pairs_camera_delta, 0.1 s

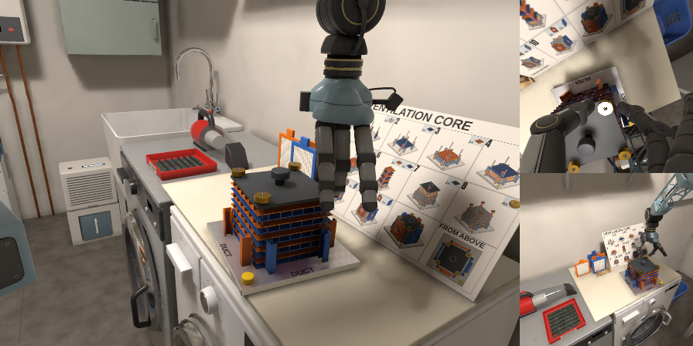R 129 10 606, -1 93 36, -2 35 -93, 38, tips 0 -32 176, 30 124 157, 0 29 178, -30 123 159. Base. Camera 402, 3 -93 -36

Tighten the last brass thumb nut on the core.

position x=+0 y=-4 z=-1 grip=-3 thumb thumb_x=+0 thumb_y=+2 thumb_z=+0 index index_x=+0 index_y=+1 index_z=-1 middle middle_x=+0 middle_y=-1 middle_z=+0 ring ring_x=+0 ring_y=+2 ring_z=-1 | base forward=+0 left=+0 turn_left=+0.0
